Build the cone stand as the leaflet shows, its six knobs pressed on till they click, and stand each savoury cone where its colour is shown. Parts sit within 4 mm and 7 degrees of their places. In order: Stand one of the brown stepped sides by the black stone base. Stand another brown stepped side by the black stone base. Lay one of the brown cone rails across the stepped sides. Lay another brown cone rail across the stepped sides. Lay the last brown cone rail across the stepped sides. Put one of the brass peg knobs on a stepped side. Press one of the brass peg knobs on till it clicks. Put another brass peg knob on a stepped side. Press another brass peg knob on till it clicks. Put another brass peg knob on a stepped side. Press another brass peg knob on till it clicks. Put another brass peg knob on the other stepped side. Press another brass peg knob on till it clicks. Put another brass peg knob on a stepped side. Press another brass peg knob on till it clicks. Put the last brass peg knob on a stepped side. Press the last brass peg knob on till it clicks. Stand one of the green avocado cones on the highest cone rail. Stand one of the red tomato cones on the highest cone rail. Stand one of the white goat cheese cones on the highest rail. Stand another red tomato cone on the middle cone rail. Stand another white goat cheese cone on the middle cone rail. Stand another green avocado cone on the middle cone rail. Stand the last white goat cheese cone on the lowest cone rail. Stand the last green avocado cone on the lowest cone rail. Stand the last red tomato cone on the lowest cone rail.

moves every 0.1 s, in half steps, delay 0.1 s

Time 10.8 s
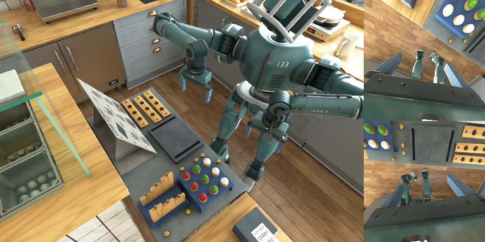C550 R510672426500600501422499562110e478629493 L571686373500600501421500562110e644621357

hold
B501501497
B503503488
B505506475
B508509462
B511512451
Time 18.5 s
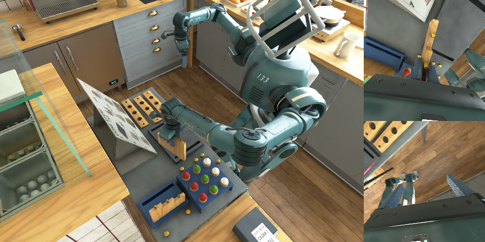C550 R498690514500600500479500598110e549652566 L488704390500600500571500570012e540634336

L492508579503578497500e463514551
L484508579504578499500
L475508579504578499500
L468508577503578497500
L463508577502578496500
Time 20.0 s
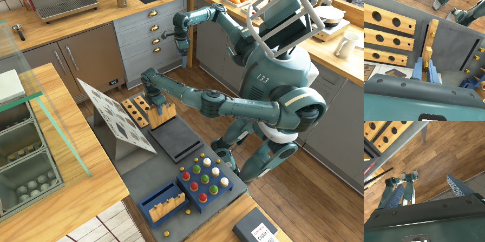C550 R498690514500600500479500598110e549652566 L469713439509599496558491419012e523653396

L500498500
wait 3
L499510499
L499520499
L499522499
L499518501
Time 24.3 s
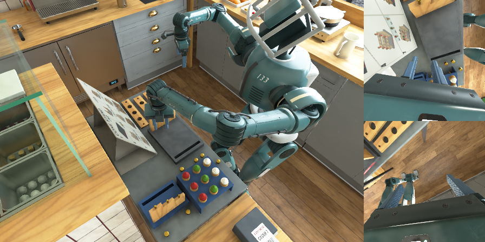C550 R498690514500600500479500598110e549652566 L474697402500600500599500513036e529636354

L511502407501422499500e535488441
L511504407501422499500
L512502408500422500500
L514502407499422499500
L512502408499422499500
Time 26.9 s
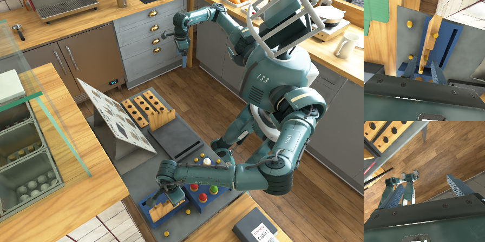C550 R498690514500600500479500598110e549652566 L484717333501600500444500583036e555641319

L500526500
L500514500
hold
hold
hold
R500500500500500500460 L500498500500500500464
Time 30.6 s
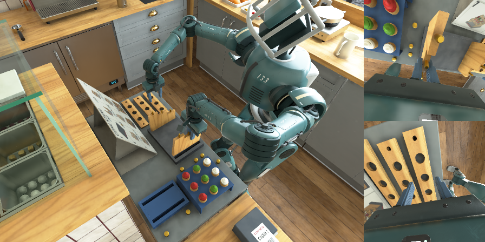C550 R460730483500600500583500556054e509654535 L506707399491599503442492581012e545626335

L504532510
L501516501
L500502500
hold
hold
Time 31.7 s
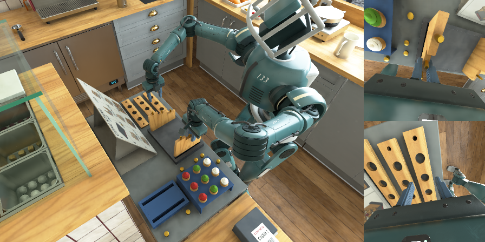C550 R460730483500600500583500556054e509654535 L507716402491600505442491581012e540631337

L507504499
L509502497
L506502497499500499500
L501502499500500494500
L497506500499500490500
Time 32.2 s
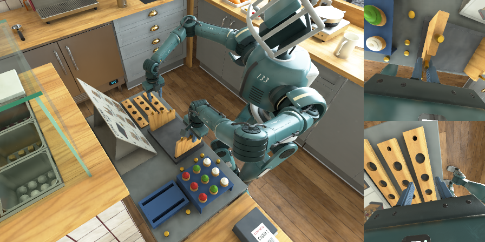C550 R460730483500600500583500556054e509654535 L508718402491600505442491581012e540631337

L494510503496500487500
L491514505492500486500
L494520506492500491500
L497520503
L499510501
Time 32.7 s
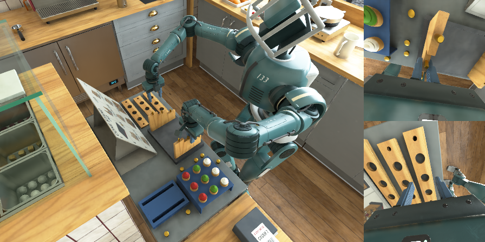C550 R460730483500600500583500556054e509654535 L506721403501600500441500581012e536634341

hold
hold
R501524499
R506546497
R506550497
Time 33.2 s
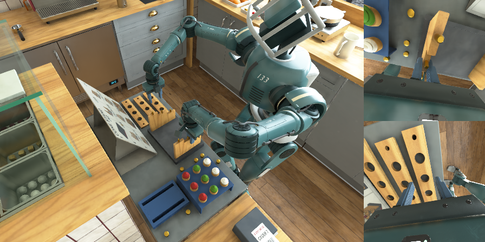C550 R461734482500600500583500556054e509654535 L506722403501600500441500581012e536635342

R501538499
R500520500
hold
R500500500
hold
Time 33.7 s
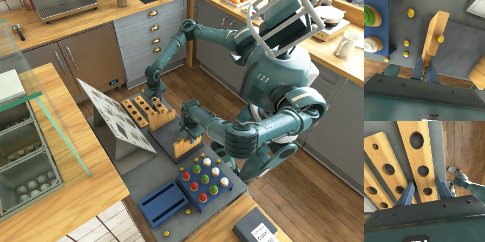C550 R461740482500600500583500556054e508658533 L506722403501600500441500581012e536635342

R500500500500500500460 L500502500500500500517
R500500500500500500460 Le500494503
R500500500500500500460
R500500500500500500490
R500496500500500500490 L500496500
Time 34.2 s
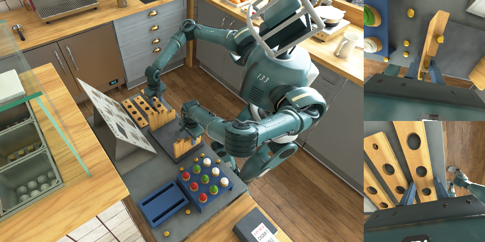C550 R461740482500600500583500556045e508658534 L506722403501600500441501581029e536634342

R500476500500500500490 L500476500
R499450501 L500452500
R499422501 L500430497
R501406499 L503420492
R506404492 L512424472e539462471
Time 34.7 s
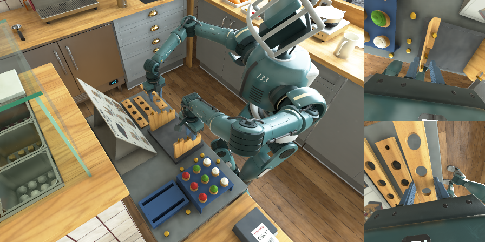C550 R461728482500600500583500556045e510654535 L506710403501600500441500581029e538630341

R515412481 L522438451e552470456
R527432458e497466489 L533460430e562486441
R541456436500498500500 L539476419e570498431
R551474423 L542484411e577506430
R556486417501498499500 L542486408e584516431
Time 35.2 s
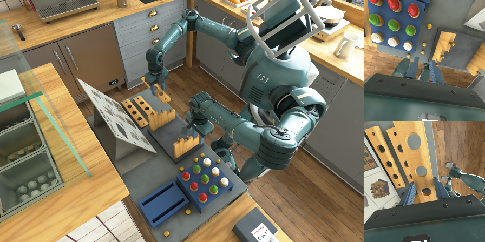C550 R468709472500600500583500556045e510645534 L514698386500600501441500581029e553624328

R559490414 L542484408e589520437
R557490412499498499500 L543484406e593524444
R559490414 L543484406e595530451
R559490414499498499500 L542484408499500501500
R557490415 L542484408
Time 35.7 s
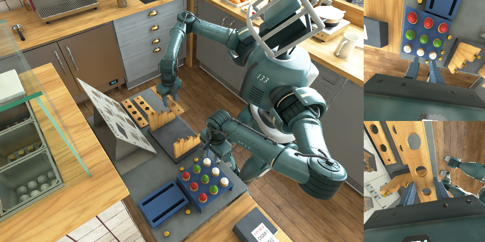C550 R484707448501600500582499558045e504642521 L525693361500600501441499581029e578630311

R554492418 L542484405
R548498429500498500500 L542484405
R538506444 L540484409
R523520467 L536486419
R510530485499500499500 L531490431
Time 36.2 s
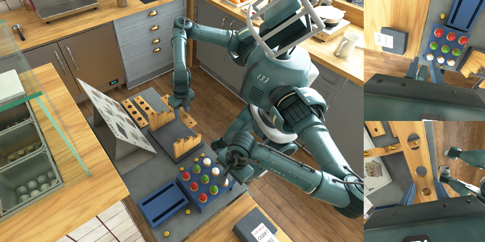C550 R496706429500600501581499559045e499640504 L536689336499600501441499581029e602646304

R503524494 L521500452
L511510473
L505510487
hold
hold
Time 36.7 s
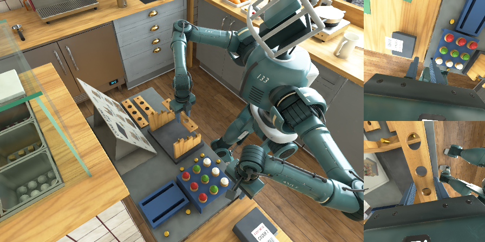C550 R497710428501600500581499558045e499642502 L540690327500600501441499581029e610653304

hold
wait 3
R506502492
R512506483501498501500
R515510481
R513510482500498503500
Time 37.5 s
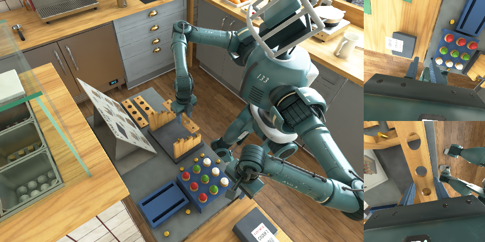C550 R498711426500600501581499559045e498642500 L540690327500600500441500581029e610653304

R513508482
R515508483
R509510489
R502512496500498500500
R500514500
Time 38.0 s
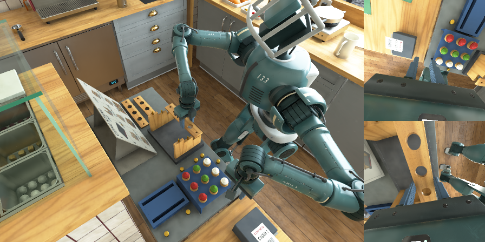C550 R501714422499600500580500560045e498644495 L540690327500600500441500581029e610653304

R500516500
R500520500
R500522500e499506499
R500518500e500500497
R499510501e500500500
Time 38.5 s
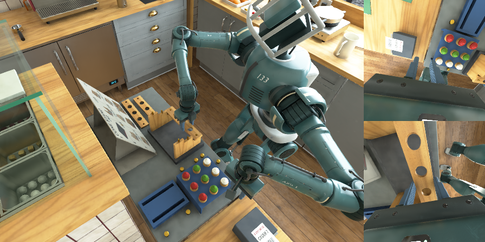C550 R501719422499600500580500560045e498646495 L540690327500600500441500581029e610653304

R500504500
hold
hold
R500504500500500500515
hold
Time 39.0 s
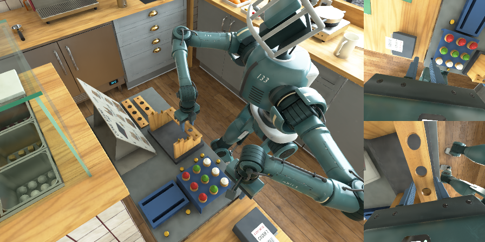C550 R501720422499600500580500560045e498646494 L540690327500600500441500581029e610653304

hold
L500500500
R500494500
R500472500
R499448501
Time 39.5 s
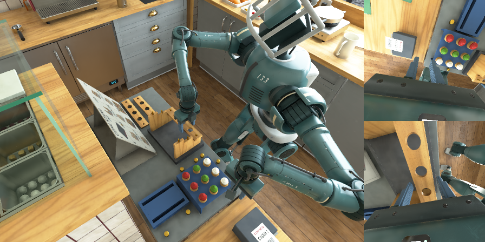C550 R501719422499600500580500560060e498646494 L540690327500600500441499581029e610653304

R497428506
R493422513
R482444534
R467476559
R454506577500502500500
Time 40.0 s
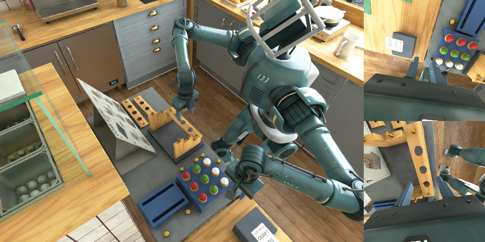C550 R498703427499600500580501560060e499638500 L540690327500600500441499581029e610653304

R448524585
R445532588e517516575
R437532585
R427532580
R422534574501502501500
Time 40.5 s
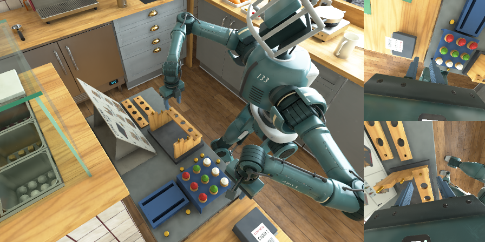C550 R483709450500600500580500560060e503642520 L540690327500600500441499581029e610653304

R416532566
R411532557
R408532551500500500500
R408532546
R421538536500502500500
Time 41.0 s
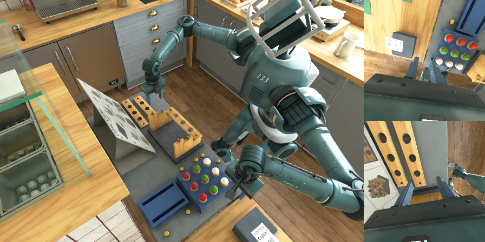C550 R460718467500600500581500559060e505649526 L540690327500600500441499581029e610653304

R438546528
R463550516
R483546505
R496526498
R499508499
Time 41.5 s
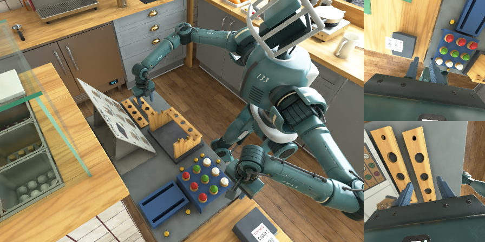C550 R448730473500600500581500558060e502656521 L540690327500600500441500581029e610653304

hold
hold
R501500499
hold
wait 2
R501514499
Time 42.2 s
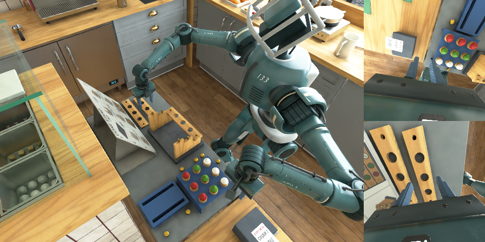C550 R448730472500600500581500558060e502657521 L540690327500600500441500581029e610653304

R501528499e499508496
R501538499e496508490
R500536500e496512490
R500532500e499516493
R501524499
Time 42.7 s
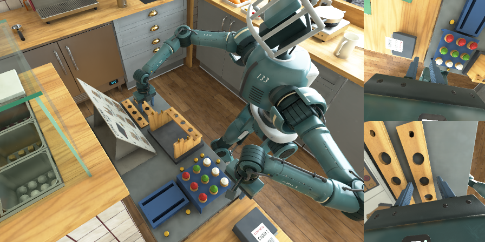C550 R449738472500600500581500558060e502659520 L540690327500600500441500581029e610653304

R501512499
R500504500
hold
hold
R500500500500500500460
R500500500500500500460
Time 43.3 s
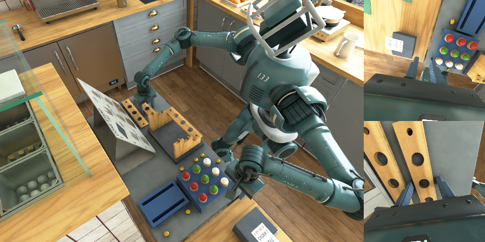C550 R449741472500600500581500558060e502661519 L540690327500600500441500581029e610652304

R500500500500500500460
R500500500500500500460
R500500500500500500490
R500500500500500500490
R500486500500500500490
R500464500
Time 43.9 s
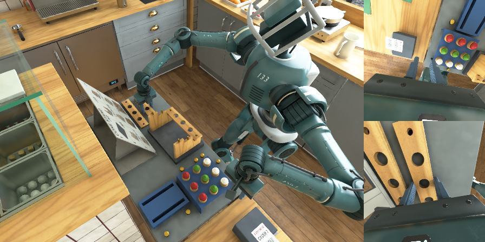C550 R449741472500600500581500558045e502661519 L540690327500600500441499581029e610652304

R500438500
R500414500
R499400501
R500398500
R506402494
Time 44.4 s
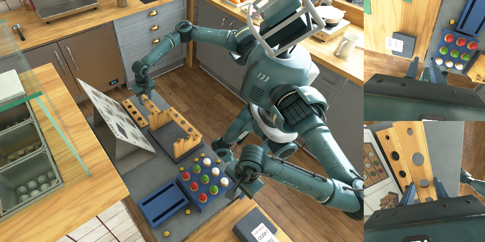C550 R449722472500600500581500558045e503652522 L540690327500600500441499581029e610652304

R513410485
R523428467
R540454446e498470483
R551474432
R559486422
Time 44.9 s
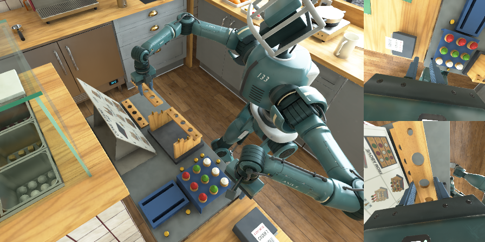C550 R454702465500600500581500558045e503643521 L540690327500600500441500581029e610652304

R561492419
R563494418
R563492418500498500500
R563492418
R561492419e492484442
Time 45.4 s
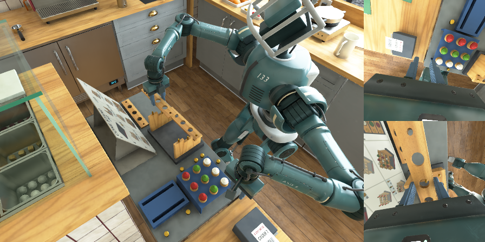C550 R470699443499600500581500559045e501640512 L540690327500600500441500581029e610652304

R559494422e493484438
R554500429
R545512440
R531524460
R516534479
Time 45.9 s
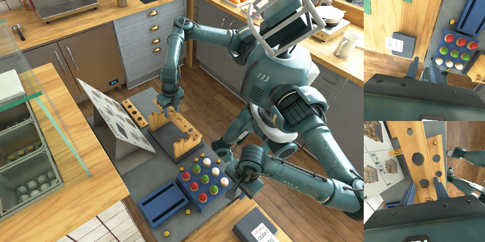C550 R485699424499600501581500559045e499637497 L540690327500600500441500581029e610652304

R506530492
R500516500501500499500
hold
R500498500500500500500
hold
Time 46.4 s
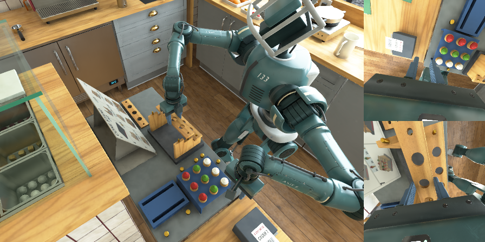C550 R487704421500600501581499559045e498640494 L540690327500600500441500581029e610652304

hold
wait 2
R499510501
R497520500499500501500
R497520500
R500516500
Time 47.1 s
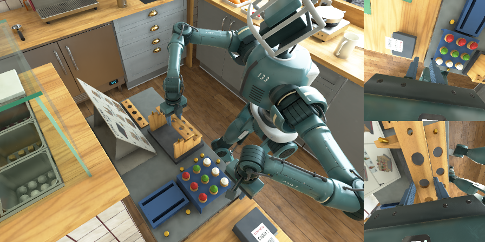C550 R487707421499600500581501559045e498641494 L540690327500600500441499581029e610652304

R500514500
R500516500
R500520500
R501522499
R500518500
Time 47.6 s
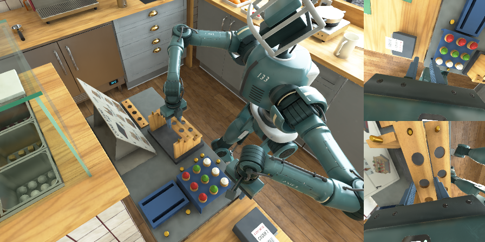C550 R487712421499600500581501559045e498643494 L540690327500600500441499581029e610652304

R500510500
R500504500
hold
R500500500500500500500
hold
R500502500500500500510
R500502500500500500509
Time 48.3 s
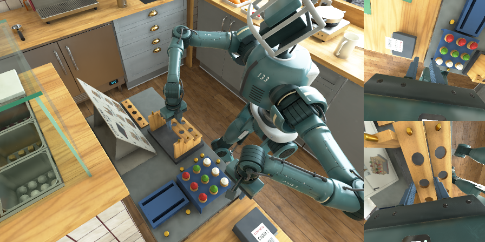C550 R487714421499600500581501559045e498645494 L540690327500600500441499581029e610652304

hold
hold
R500494500
R500472500
R499448501
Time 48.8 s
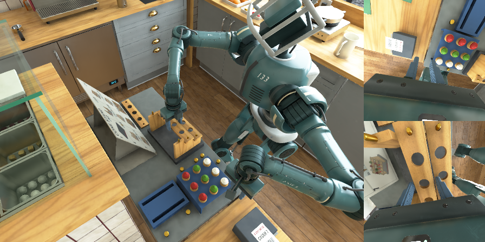C550 R487714421499600500581500559054e498645494 L540690327500600500441500581029e610652304

R498426504
R494420511
R479444531
R465476553e506486544
R452510571
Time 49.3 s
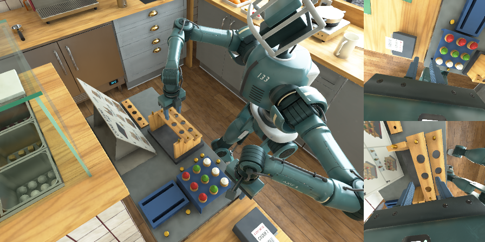C550 R485697424499600500581501559054e499637497 L540690327500600500441499581029e610652304

R446532579500502500500
R440544582
R434544579
R429546573500502500500
R422544566
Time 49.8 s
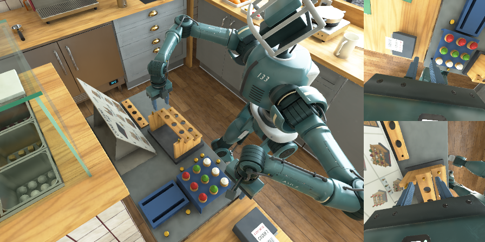C550 R470704445500600500581500558054e501642513 L540690327500600500441499581029e610652304

R415544559501502501500
R411546549
R408546543
R407544539500502500500
R417546532
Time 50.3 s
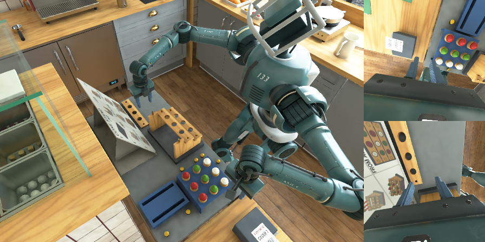C550 R447716460500600500582500557054e500651512 L540690327500600500441499581029e610652304

R433548522
R460548513
R482544504
R494528500
hold
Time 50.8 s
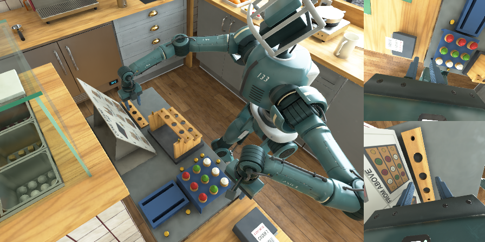C550 R432729466500600500583500556054e498660500 L540690327500600500441500581029e610652304

hold
hold
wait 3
R500508497
R500518497
R500524497
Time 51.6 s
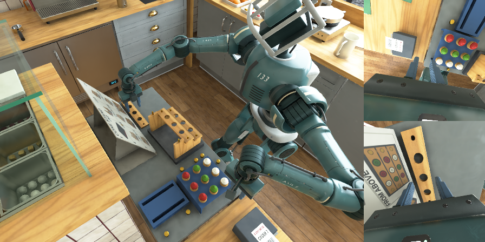C550 R432731466500600500583500556054e498661500 L540690327500600500441499581029e610652304

R500524500
R501526501
R500526500
R500524500
R500520500
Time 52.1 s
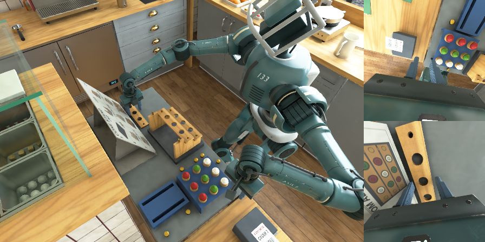C550 R432737466500600500583500556054e498665498 L540690327500600500441500581029e610652304

R500512500
hold
hold
hold
R499500501500500500460
R500500500500500500460
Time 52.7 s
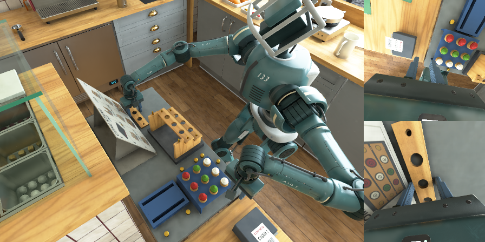C550 R432740466500600500583500557054e498666497 L540690327500600500441499581029e610652304

R500500500500500500460
R500500500500500500460
R500498500500500500490
R500482500500500500490
R500464500500500500490
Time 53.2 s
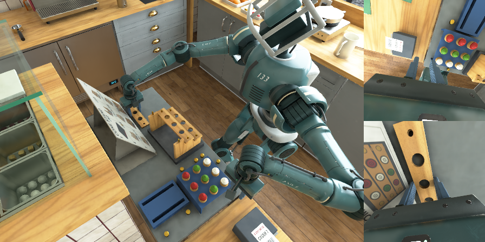C550 R432740466500600500582500557045e498666497 L540690327500600500441500581029e610652304

R500448500 L500500500
R500438500
R499420501
R500404500
R501398499
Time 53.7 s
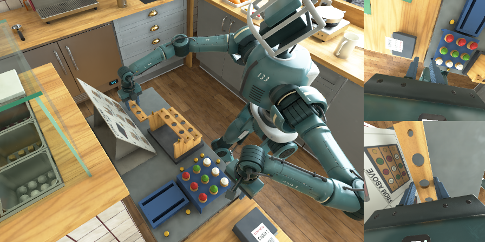C550 R432725466500600500583500556045e497658501 L540690327500600500441499581029e610652304

R504400493e503446503
R518412478e504446502
R532426461
R549448445
R560468432501498499500
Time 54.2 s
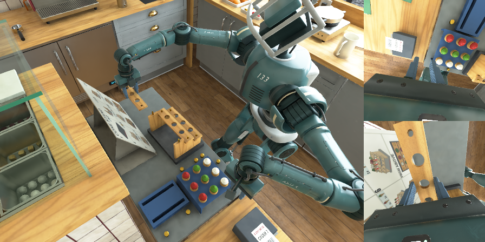C550 R436700461500600500583500556045e498644503 L540690327500600500441500581029e610652304

R566480424
R567482420
R567482420
R567482422500498500500
R567482422
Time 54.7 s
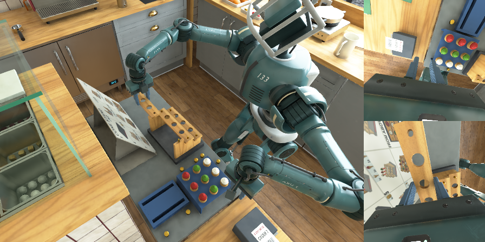C550 R453694441500600501582500557045e499639500 L540690327500600500441500581029e610652304

R567482422499498499500
R566482424499498499500
R563488429
R552506439500498500500
R541526453
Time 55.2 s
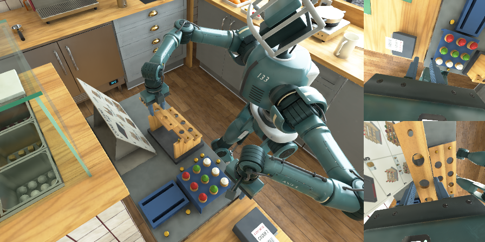C550 R471690420500600501581500558045e499636489 L540690327500600500441500581029e610652304

R523540472
R510540488
R503524497
R500508500
hold
